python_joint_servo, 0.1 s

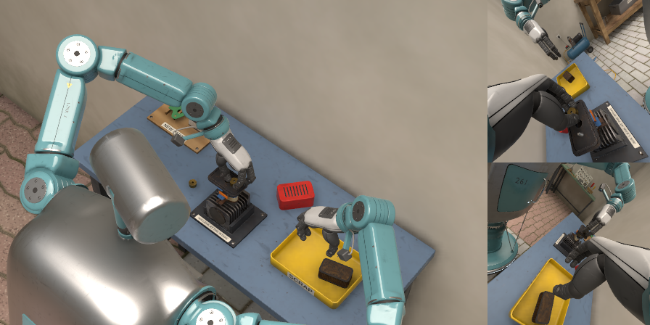R joints 117 66 -90 110 127 -74 -47, 438 -227 183, 0 1 -100, -1 100 1, 53, tips 15 13 125, 21 81 125, 4 80 126. L joints 137 32 -117 110 129 -39 -22, 453 31 166, -1 0 -100, -13 99 0, 12, tips 14 -31 124, 22 -56 125, 5 -59 125. Torso joints 208. Base. Camera -411 -739 1680, 47 41 -78, 66 -75 1
right.servo_j([2.043, 1.158, -1.569, 1.925, 2.215, -1.293, -0.817])
right.gripper.move(0.053)
right.move_thumb(0.015, 0.013, 0.125)
right.move_index(0.021, 0.081, 0.125)
right.move_middle(0.004, 0.080, 0.126)
left.servo_j([2.385, 0.551, -2.044, 1.918, 2.255, -0.685, -0.391])
left.gripper.move(0.012)
left.move_thumb(0.014, -0.031, 0.124)
left.move_index(0.022, -0.056, 0.125)
left.move_middle(0.005, -0.059, 0.125)
torso.move(0.208)
base.move(0.000, 0.000, 0.000)

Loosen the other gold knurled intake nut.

right.servo_j([2.042, 1.160, -1.570, 1.925, 2.214, -1.293, -0.819])
right.move_thumb(0.015, 0.012, 0.125)
right.move_middle(0.004, 0.081, 0.126)
left.servo_j([2.703, 0.389, -2.357, 2.080, 2.085, -0.353, 0.239])
left.gripper.move(0.000)
left.move_thumb(0.017, -0.049, 0.117)
left.move_index(0.020, -0.043, 0.120)
left.move_middle(0.004, -0.052, 0.121)
